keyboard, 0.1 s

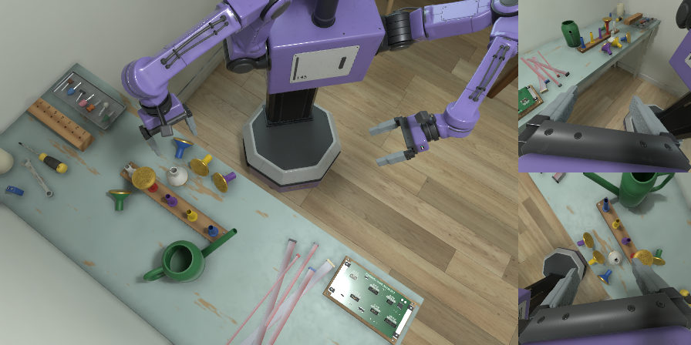R -210 850 392, 11 97 -22, -84 -3 -54, 94. L 338 931 411, -85 51 -13, -3 21 98, 94. Camera 1928, 1 94 34, 100 -1 0

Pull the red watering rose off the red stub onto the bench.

R> a2 f2 k1 e1 L> a4 f2 s1 q1
